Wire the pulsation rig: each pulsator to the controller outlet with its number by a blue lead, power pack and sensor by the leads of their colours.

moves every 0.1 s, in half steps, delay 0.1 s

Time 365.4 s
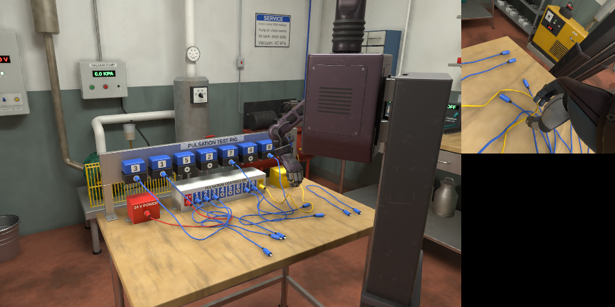C516 R565619553506598519548514414028t513519604i518560605m503560605r489560602l477562592e593527552

R577550486475552489500
R561548483478542494500
R546546479483532497500
R529538479490520497500
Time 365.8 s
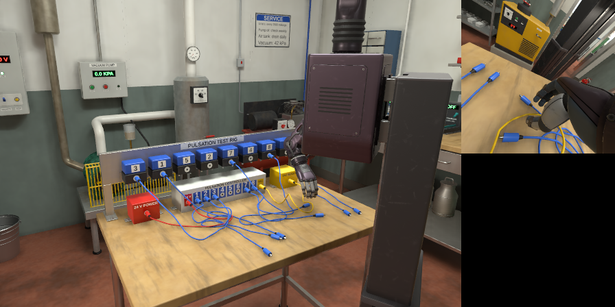C516 R580630549516599498516495401028t513519604i518560605m503560605r489560602l477562592e593534551

R513528481496510498500
R504518485
R501508492
R499502496
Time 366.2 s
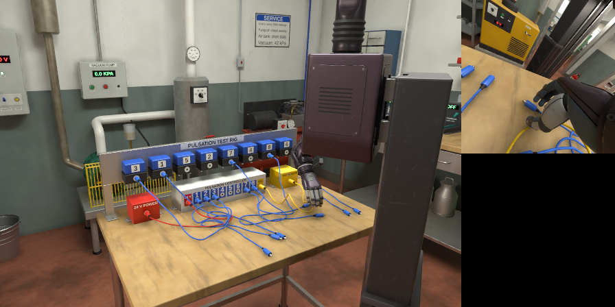C516 R583636546517598494509492401028t513519604i518560605m503560605r489560602l477562592e592537550

hold
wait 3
R497498500
hold
R498498497
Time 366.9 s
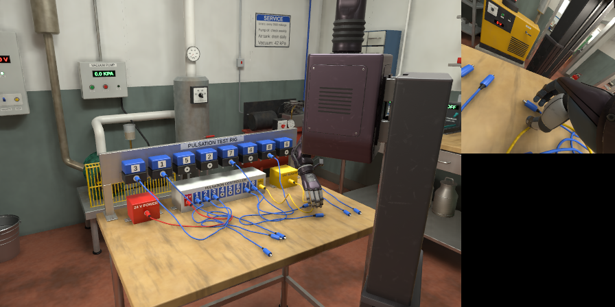C516 R583636546516598494509492401028t513519604i518560605m503560605r489560602l477562592e592537550

hold
hold
R501502494501500502500
R501508487500502503500
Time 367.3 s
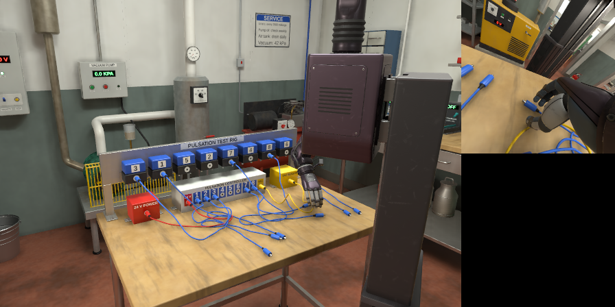C516 R583636545516598494509492401028t513519604i518560605m503560605r489560602l477562592e593537550

R500518476499504506500
R499528468500506507500
R500532470500504507500
R501528477
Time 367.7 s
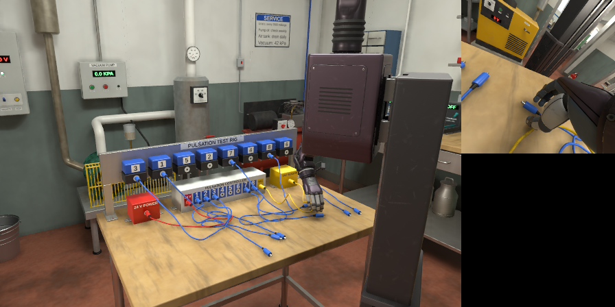C516 R583641541512599493506492400028t513519604i518560605m503560605r489560602l477562592e593540549

R501520487
R498512494
hold
Rt500500501
